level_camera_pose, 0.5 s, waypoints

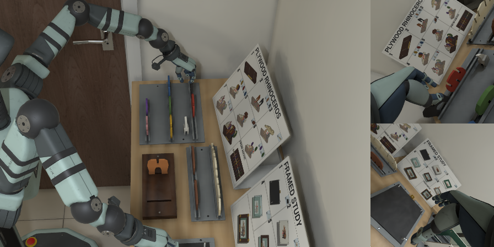R -63 1264 659, 0 100 0, 100 0 7, 81, tips 13 -10 103, 18 89 104, 3 90 105, -11 90 102. L 20 1400 1404, 2 100 0, -99 2 14, 10, tips 13 -24 105, 13 -55 106, 5 -37 62, -8 -33 55. Base. Camera 1522, 1 76 65, 100 -1 0
R484816415500600500600500507081t500500500i500500500m500500500r500500500 L505850601502600500401502514010t500500500i500500500m500500500r500500500 B500500500

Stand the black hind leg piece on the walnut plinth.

L509852614501600500400501494009r500500499
